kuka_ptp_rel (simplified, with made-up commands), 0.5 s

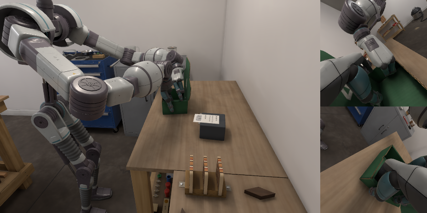R joints 70 42 -76 104 65 -66 -38, 641 -102 35, 29 -31 -91, -1 95 -33, 0, tips 23 45 152, 25 70 153, 9 56 78. L joints 60 29 -57 88 91 -55 -59, 697 -52 83, 18 -30 -94, 6 96 -29, 52, tips 22 -9 153, 20 -109 154, 9 -54 93. Torso joints 553. Base. Camera 584 -1106 559, -1 89 -45, 100 -2 -6

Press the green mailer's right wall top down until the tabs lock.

R: PTP_REL {A1 0.08, A2 -0.03, A3 0.06, A4 -0.19, A5 0.15, A6 0.02, A7 -0.19}
R: SET_index({index_x 0.3, index_y 2.5, index_z 1.6})
L: PTP_REL {A1 -0.90, A2 -0.32, A3 -0.05, A4 -1.22, A5 0.10, A6 0.54, A7 -1.67}
L: GRIP(38.9)
L: SET_index({index_x 1.0, index_y 2.6, index_z -0.3})
